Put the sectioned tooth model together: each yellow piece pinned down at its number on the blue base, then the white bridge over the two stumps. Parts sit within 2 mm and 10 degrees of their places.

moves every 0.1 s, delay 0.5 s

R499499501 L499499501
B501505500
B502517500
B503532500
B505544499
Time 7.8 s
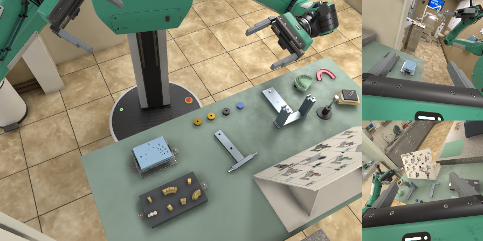C558 R460609378586530458449533420110e355661379 L552642395413508451451480585110e611686500

B506552499
B506554500
B505548500
B504537499
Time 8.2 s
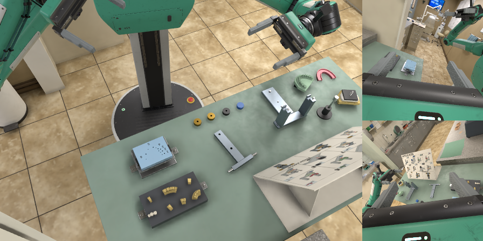C558 R463609378586529458449533420110e358661379 L555642395413508451451480585110e615686500

B503523500
hold
hold
hold
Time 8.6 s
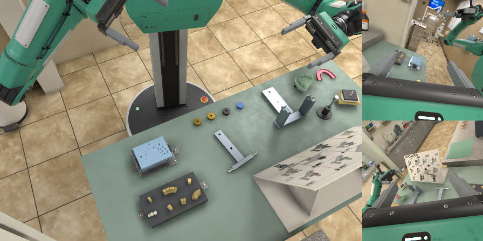C558 R488609379585530458449533420110e379661381 L580642396413507451451480585110e636686501

hold
hold
hold
hold
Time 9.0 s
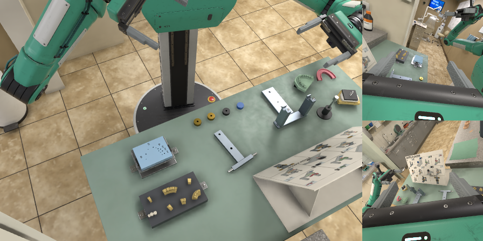C558 R495609380585530457449533421110e389661382 L587642397413508452451480585110e647686502

hold
hold
hold
R498512491500501503500
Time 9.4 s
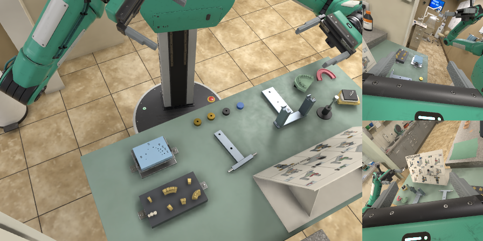C558 R495609380585530458449533420110e389661381 L587642397413508452451480585110e646686502

R497525481501502507500
R494537477502503509500
R492544477502503510500
R492547475502503511500
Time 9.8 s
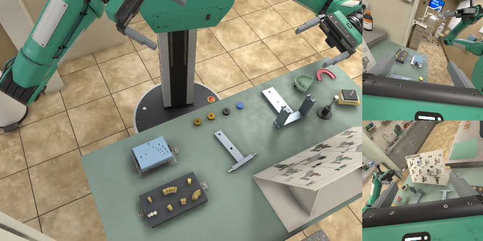C558 R495609380585530458449533420110e389661381 L586642397413508452451480585110e646686502

R493547475503503511500
R493548474503504511500
R492547473503504511500
R492547473503504511500
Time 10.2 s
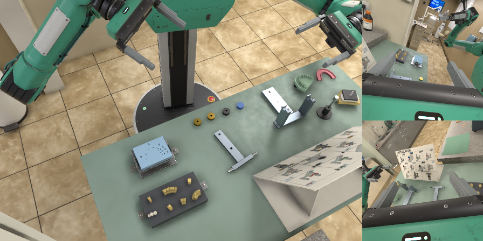C558 R493621372581539456443529423110e386665385 L587642397413508452451480585110e646686502

R492547473503504511500
R492547473504504511500
R492548474504503511500
R492548475504503510500
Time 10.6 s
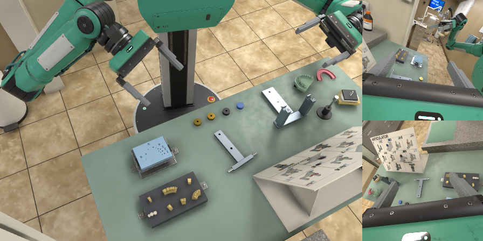C558 R491642360571553454436522426110e381672392 L587642397413508452451480585110e646686502

R492547475504504510500
R492547475504504511500
R492546476504504511500
R493542480505503510500
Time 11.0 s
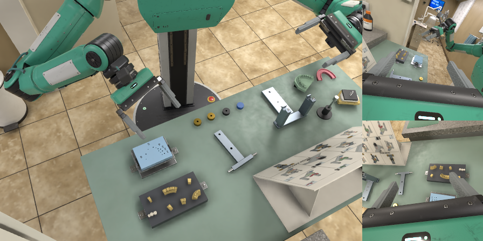C558 R488663348559567454429515431110e380676395 L587642397413508452451480585110e646686502

R494536484505503509500
R495527490504503508500
R497519495503503506500
R498509499501502504500
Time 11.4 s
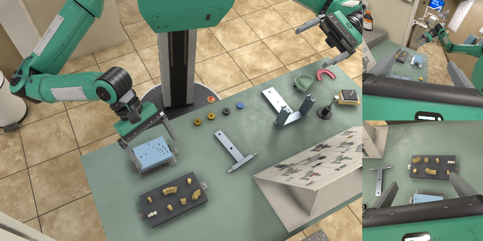C558 R485684337545578456424507435110e383679396 L587642397413508452451480585110e646686502

hold
R499499501500500500500
hold
R500499500
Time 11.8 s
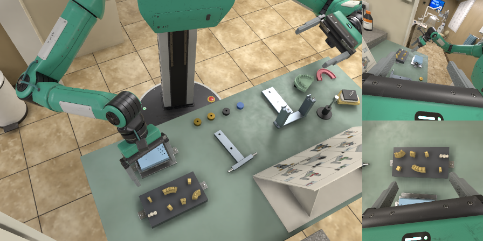C558 R483699330533586460421501439110e387682394 L587642397413508452451480585110e646686502

R504499499500504500500
R509499497499509500460
R513499496499513500500
R516500495500517499460
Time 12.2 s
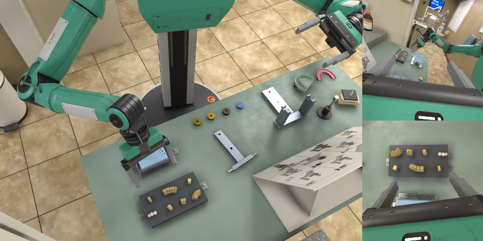C558 R483701330530587460420500439110e388682393 L587642397413508452451480585110e646686502

R517500494500519499460
R516500494499519500462
R516500494499519500500e531501486
R517501495499519500500e526491483
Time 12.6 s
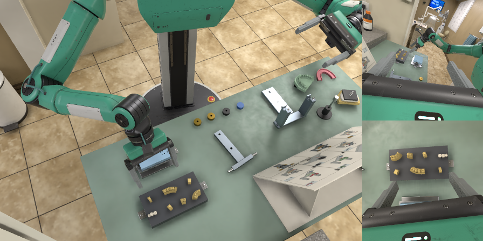C558 R485700329526586457415500447098e391683392 L587642397413508452451480585110e646686502

R517501495499519500500e523483480
R516502495500519500500e523480480
R515502495500519500500e524479481
R515503495499519500500e525478482
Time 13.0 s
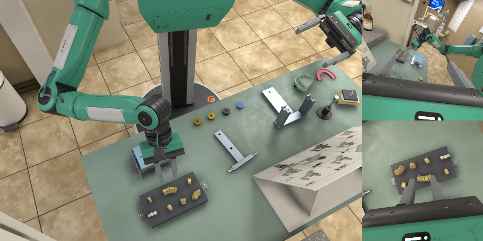C558 R493701326514586451404500472031e403686387 L587642397413508452451480585110e646686502

R515504496499519500500e527478483
R515505496500519500500e529479485
R514507497500519500500e529480487
R513509497499519499500e529481489
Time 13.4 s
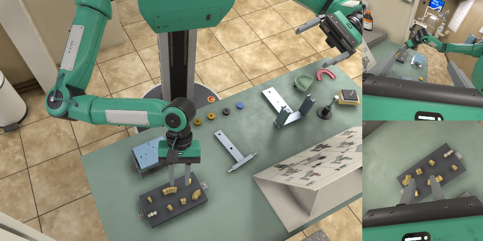C558 R501702324499586449400500501031e414680379 L587642397413508452451480585110e646686502

R510510498499519499500e526482491
R506510500500518500500e523483493
R502508501500516500500e519484494
R499506501500512500500e513487496
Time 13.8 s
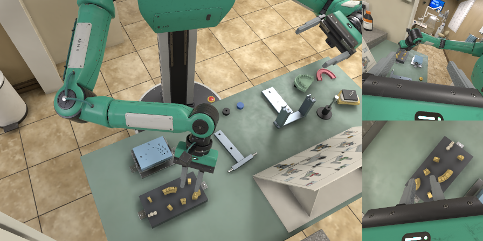C558 R508705321484585451404499529031e425671372 L587642397413508452451480585110e646686502

R498503501500506500500e507494498
hold
hold
hold
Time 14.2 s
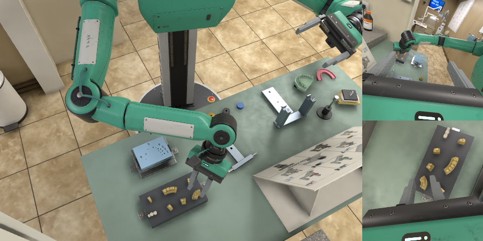C558 R512710320470585456416499555031e436663368 L587642397413508452451480585110e646686502

hold
hold
hold
R498498502
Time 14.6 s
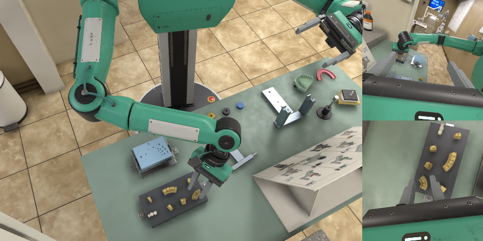C558 R511711320467585459421499562031e439660367 L587642397413508452451480585110e646686502

hold
R499499501
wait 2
R499507500e502496499
R499514499500501499500e502495499
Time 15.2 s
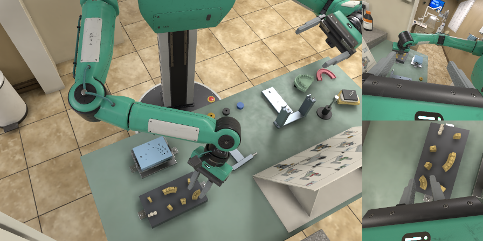C558 R511711321467585459421499561031e439660367 L587642397413508452451480585110e646686502

R498512499e503497499
R499509500
R499505501
R499502501
hold
R499499501500500500469
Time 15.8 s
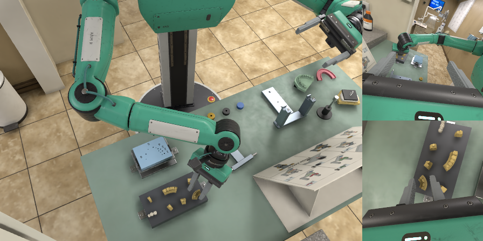C558 R511714320467585459422499562031e440658366 L587642397413508452451480585110e646686502

R499499501
hold
hold
hold
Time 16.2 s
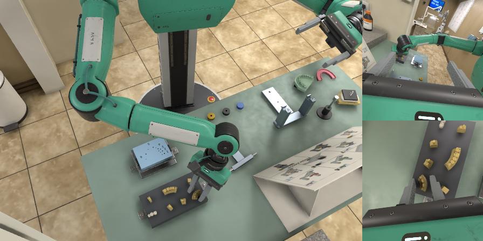C558 R511717320467585459422500562031e440659367 L587642397413508452451480585110e646686502

hold
R499491501
R498483502
R495477505500502500500
R490477510500504500500
R481477519500506500500e485478496
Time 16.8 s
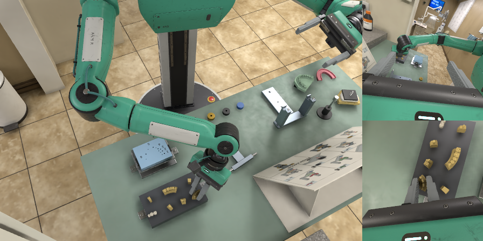C558 R511717320467585459422499562017e440659367 L587642397413508452451480585110e646686502

R473478527500508500500e478464495
R468482532500510500500e477459496
R467487534500511500500e476462499
R466491535501511500500e478462501
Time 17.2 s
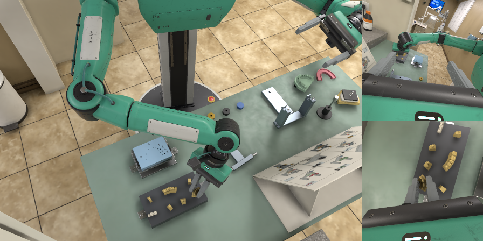C558 R511711321467585459422499563017e439656366 L587642397413508452451480585110e646686502

R466494536501511500500e480462503 Le500498498
R465499536501510500500e477478505
R466501535501510500500e477493505 Le501499499
R470505531501511500500e482492505
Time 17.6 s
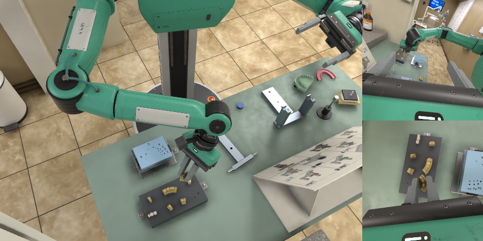C558 R501702331462585462430500571017e429643364 L587642397413508452451480585110e646687502

R475508526500510500500e488491504
R483512518500509501500e494501501
R490511510501507501500
R495508505500504500500
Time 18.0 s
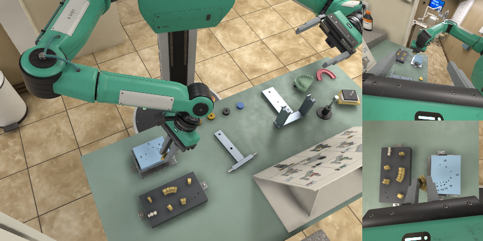C558 R486700346457585468441501581017e419629366 L587642397413508452451480585110e647687502

hold
hold
R499498501
hold
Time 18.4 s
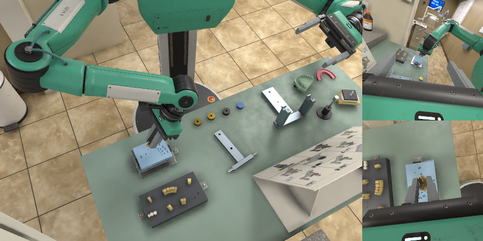C558 R476703356453585475454500589017e413627367 L587642397413508452451480585110e646686502

hold
R498503500501500500500
R497507500501499499500
R498508500
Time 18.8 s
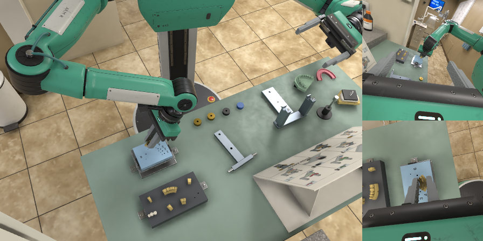C558 R475705357452585477457500590017e413629367 L587642397413508452451480585110e646686502

R499507501
R499506501
R499504501
hold
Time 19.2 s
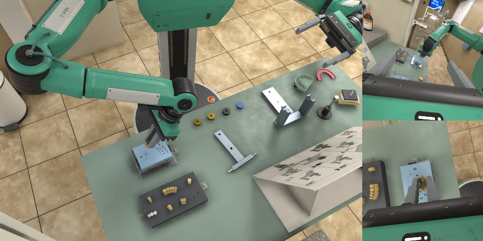C558 R475706357452585477457500590016e412629367 L587642397413508452451480585110e646686502

R499500501
hold
hold
R499502501
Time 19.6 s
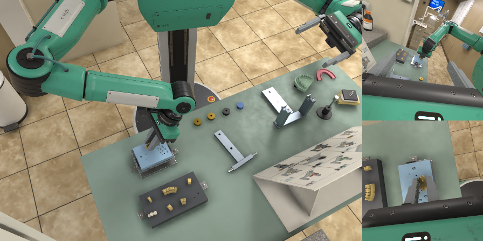C558 R474709357453585477456500590016e412631367 L587642397413508452451480585110e646686502

R499504501
R499504501
R499502501
R499501501
R499500501501500500510
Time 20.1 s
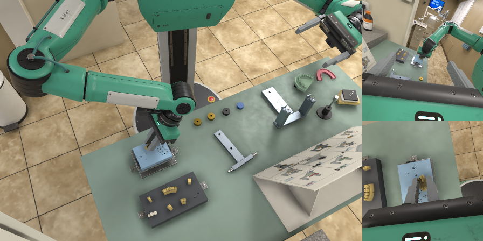C558 R474710357453585477456500590017e412631367 L587642397413508452451480585110e646686502

R499500501501500500508
hold
hold
hold
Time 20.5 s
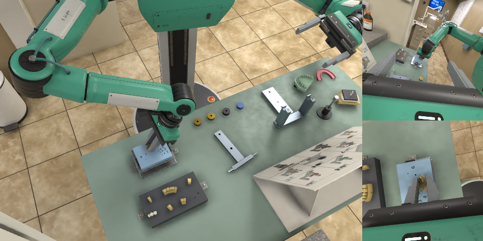C558 R474711357453585477456500590017e412632367 L587642397413508452451480585110e646686502

hold
R499491501
R499484501
R499485500500496500500
R500490498500492500505
R502491495499487500500
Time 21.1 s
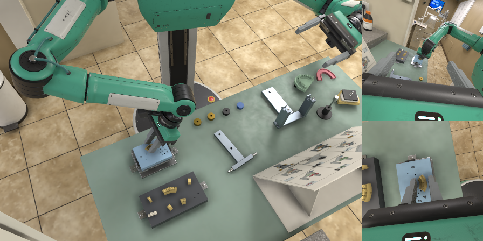C558 R474711357453585478456499590025e413632367 L587642397413508452451480585110e646686502

R504490492499483500500
R505491490500481500500
R505493489500481500500e496489502
R505494488500481500500e497489502
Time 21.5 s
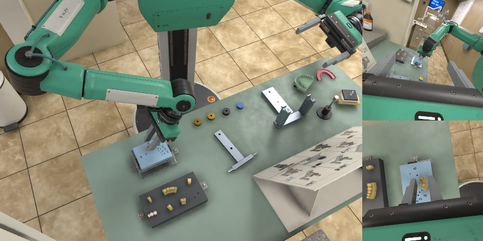C558 R474706357453585476452499588025e412630367 L587642397413508452451480585110e646686502

R507495488500480500500
R507496488499481500500
R507497488499481500500
R507497488500481500500
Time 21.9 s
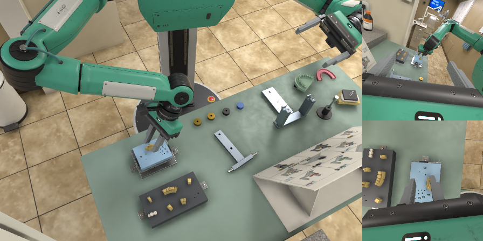C558 R477703353461585465432499573030e410626368 L587642397413508452451480585110e646686502

R507497488500481500500
R507498488500481499500
R507498488499481499500e490495505
R506498489499481500500
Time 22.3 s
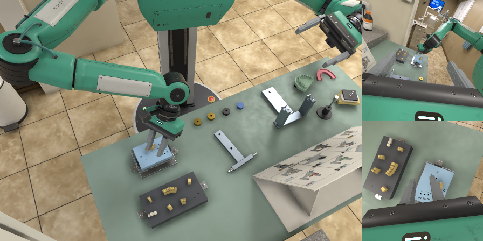C558 R480701348473585455414499551030e408622369 L587642397413508452451480585110e645685503

R507498489500481500500
R508498489500481500500
R507499489500481500500
R507500490500481499500e493498504
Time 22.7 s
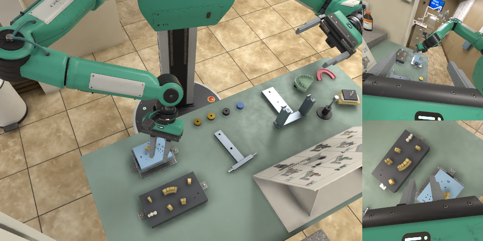C558 R484701342487585449403500524030e404621371 L587642397413508452451480585110e645685503

R507500489500481499500
R507500490499481500500
R508500491499481500500
R507500490500481500500
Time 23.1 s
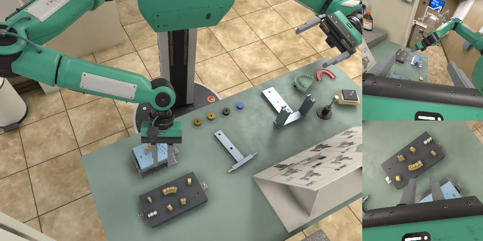C558 R487700337502585447400499496030e400620373 L587642397413508452451480585110e646686502

R507501490500481499500e497497502
R507501491500481499500
R507501492500481500500
R507501491500481500500
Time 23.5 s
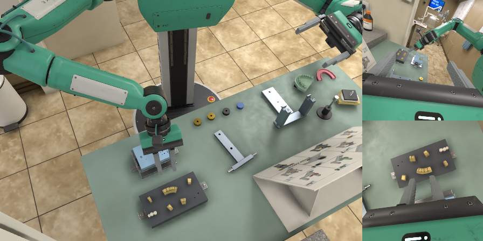C558 R491701332517585450406499467030e397619374 L587642397413508452451480585110e646686502

R507501491500481500500
R506502491500481500500
R506502492499481500500
R506502492499480499500
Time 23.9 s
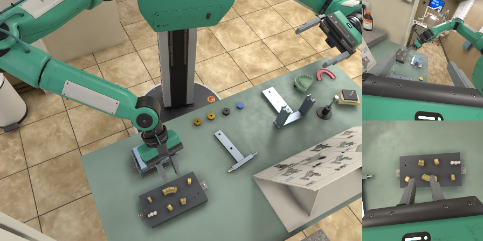C558 R495702328531585457419500442030e395618375 L587642397413508452451480585110e646686502

R506503492500480499500
R505504492500481500500
R506504493500481500500
R506505494500480500500
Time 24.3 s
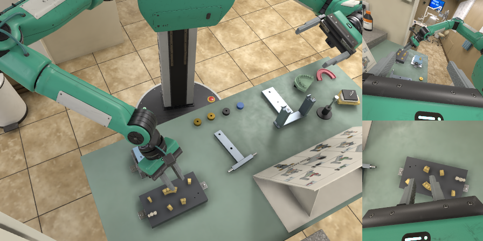C558 R498703323542585468438500421030e396618375 L587642397413508452451480585110e646686502

R505506494500480500500
R504507494499481500500
R503507495499481500500
R502507497500481500500
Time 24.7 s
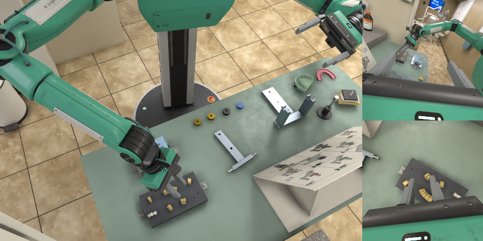C558 R501704320550585481463501407030e397623373 L587642397413508452451480585110e646686502

R501507499500482500500
R500507501500484500500
R500504502499488500500
R499501502499493500500
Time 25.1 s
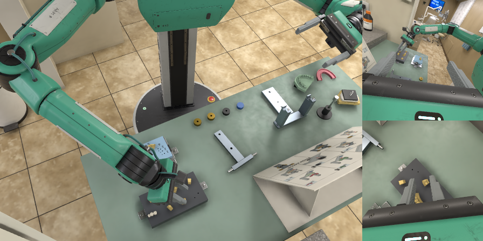C558 R503708317553585496492501400030e401632371 L587642397413508452451480585110e646686502

hold
hold
R499507501
R499513501500499501500
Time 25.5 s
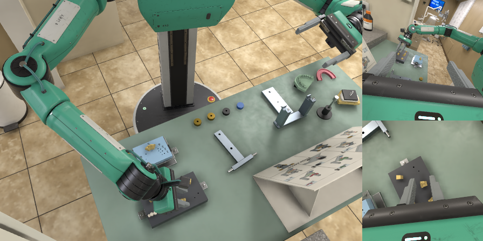C558 R504711316553584510517501401030e406639370 L587642397413508452451480585110e646686502

R499514501
R499509501
R498505501e503501499
hold
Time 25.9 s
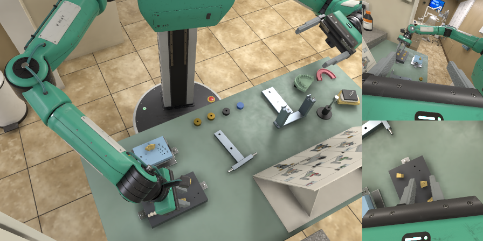C558 R504711316552584511521500402030e407640369 L587642397413508452451480585110e646686502

R499499501
hold
R499499501500500500470
hold
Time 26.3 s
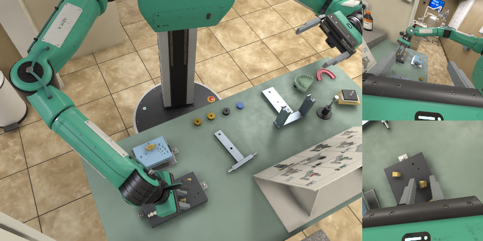C558 R504717316551585512522501402030e408643369 L587642397413508452451480585110e646686502

hold
hold
hold
hold
R500491501
